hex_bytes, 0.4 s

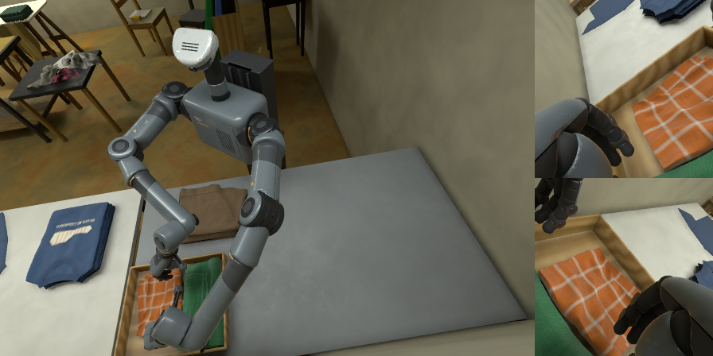R -420 864 209, 12 99 6, -89 14 -43, 31, tips 17 23 124, 26 70 125, 6 71 124, -15 70 121. L -393 862 31, 8 100 1, 98 -8 20, 31, tips 17 -23 123, 26 -70 125, 6 -71 125, -15 -70 121. Base. Camera 999, -9 82 56, 99 10 0

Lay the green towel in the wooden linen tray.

77473376F8017E67B531C7FF6E580181D91D80280091C8027E991A80485F97474B7FE8047E431E7FF92480281E6E38028006E28017EE6F0802800800800
